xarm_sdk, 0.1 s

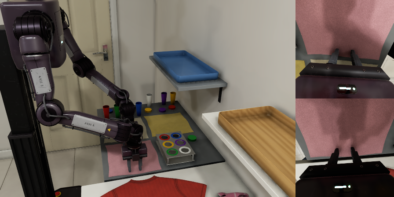R 416 -269 14, 0 0 -100, 100 3 0, 38. L 410 -62 14, 0 0 -100, -100 -3 0, 40. Base. Camera 314 -1182 797, 16 89 -42, 98 -18 -1
right.set_servo_cartesian([416.2, -269.1, 13.6, -179.9, -0.2, 91.9])
right.set_gripper_position(296)
left.set_servo_cartesian([409.9, -62.2, 13.7, -179.9, 0.0, -88.3])
left.set_gripper_position(306)
base.move(0.0, 0.0, 0.0)

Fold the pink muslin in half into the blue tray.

right.set_servo_cartesian([416.3, -269.2, 11.7, -179.8, -0.2, 92.0])
right.set_gripper_position(257)
left.set_servo_cartesian([409.6, -61.8, 11.9, -180.0, -0.1, -88.3])
left.set_gripper_position(260)
